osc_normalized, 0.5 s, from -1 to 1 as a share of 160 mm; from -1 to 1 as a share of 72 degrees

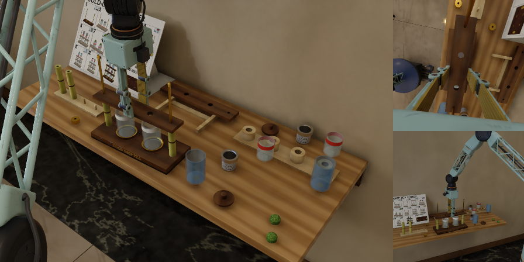R 793 218 163, 0 -1 -100, 98 -21 0, 58. Base. Camera -164 -387 957, 72 30 -63, 39 -92 0

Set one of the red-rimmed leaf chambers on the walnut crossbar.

[0.001, -0.003, 0.056, 0.000, 0.000, 0.000, 0.17, 0.000, 0.000, 0.000]
